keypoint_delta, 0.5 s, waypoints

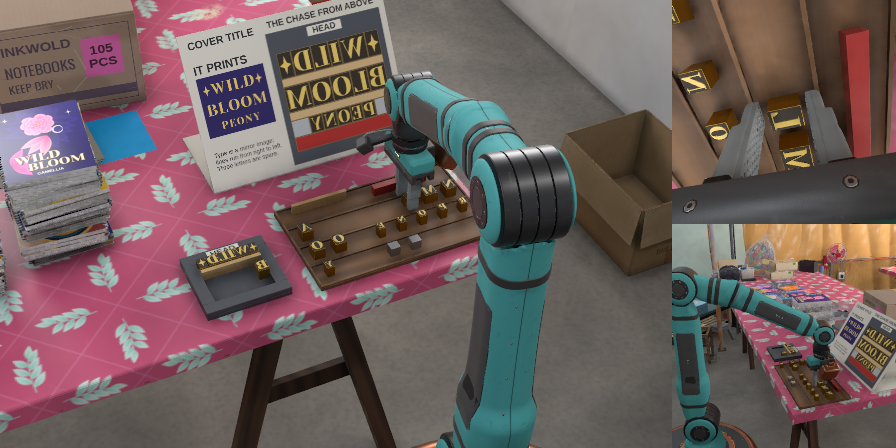R 124 1346 1592, 0 100 0, -41 0 91, 34. Camera 1378, 0 66 75, 100 1 0

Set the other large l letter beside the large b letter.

R500488501495500512507500486
